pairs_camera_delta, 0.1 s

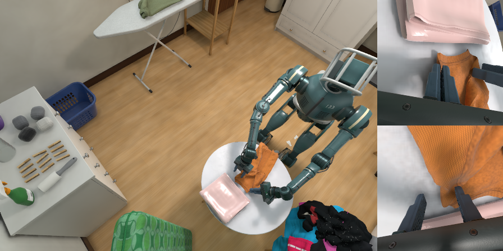R 330 313 1430, -16 71 69, 68 58 -44, 48. L 401 412 1375, -72 13 68, -23 -97 -6, 3. Base. Camera 2134, 2 -47 -88

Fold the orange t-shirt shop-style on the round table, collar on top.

R: position x=+0 y=+2 z=+3 rotation rx=+0.0 ry=-0.1 rz=+0.0 | L: position x=+0 y=+0 z=+0 rotation rx=+0.0 ry=+0.0 rz=-0.1 grip=-3 | base forward=+0 left=+0 turn_left=+0.0
